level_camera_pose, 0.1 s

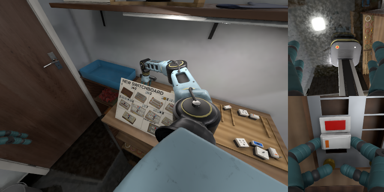R 20 557 644, 3 100 -1, -47 0 -88, 41, tips 18 -29 131, 19 28 131, -19 14 109, -19 -13 109. L -464 354 76, 0 100 0, 58 0 81, 112, tips 19 66 131, 19 -66 131, -19 -66 131, -19 66 131. Base. Head -54 46. Camera 625, 0 72 70, 100 0 0
R505639411503600499453500412041t500500500i500500500m500500500r500500500 L384588269500600500558500581112t500500500i500500500m500500500r500500500 B500500500 E500500

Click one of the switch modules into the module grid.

R505640411503600499453500412026i500498499 E501500
